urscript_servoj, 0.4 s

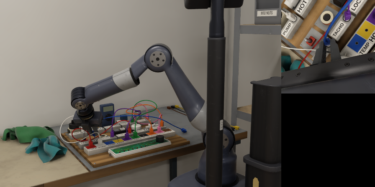R joints -47 41 71 -37 74 106, 499 289 78, 40 -42 -82, -73 -69 -1, 13. Torso joints 424. Base. Camera -724 911 547, 79 -57 -22, -59 -81 -3
servoj([-0.8261, 0.7098, 1.2356, -0.6372, 1.3002, 1.8510])
rq_move(225)
set_torso([0.424])
set_base([0.000, 0.000, 0.0000])

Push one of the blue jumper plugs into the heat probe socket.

servoj([-0.8251, 0.7223, 1.2151, -0.6358, 1.3070, 1.8445])
rq_move(255)
